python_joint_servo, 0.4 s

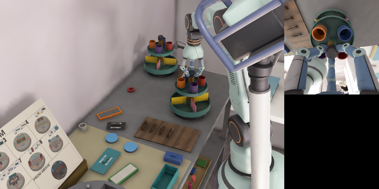R joints 54 7 105 9 63 78, 252 -338 219, 0 1 -100, -73 -69 -1, 24, tips 0 -20 146, 18 10 146, -18 10 146. Torso joints 222. Base. Camera -8 947 1025, 30 -76 -58, -94 -35 -3
arm.servo_j([0.948, 0.125, 1.833, 0.164, 1.092, 1.365])
arm.gripper.move(0.024)
arm.move_thumb(0.000, -0.020, 0.146)
arm.move_index(0.018, 0.010, 0.146)
arm.move_middle(-0.018, 0.010, 0.146)
torso.move(0.222)
base.move(0.000, 0.000, 0.000)

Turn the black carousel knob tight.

arm.servo_j([0.947, 0.121, 1.839, 0.162, 1.084, 1.648])
arm.gripper.move(0.010)
arm.move_thumb(0.000, 0.004, 0.133)
arm.move_index(-0.011, -0.006, 0.126)
arm.move_middle(0.010, -0.007, 0.126)
